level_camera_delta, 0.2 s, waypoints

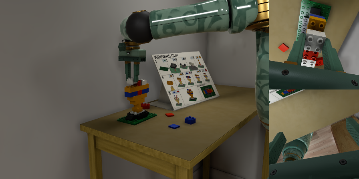R 535 -54 1380, 0 100 0, 81 0 58, 110. L -13 153 1007, -2 100 0, -78 -1 63, 30. Base. Camera 1134, 0 19 98, 100 2 0

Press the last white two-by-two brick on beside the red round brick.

R500500500 L501504501500500501470 B500500500
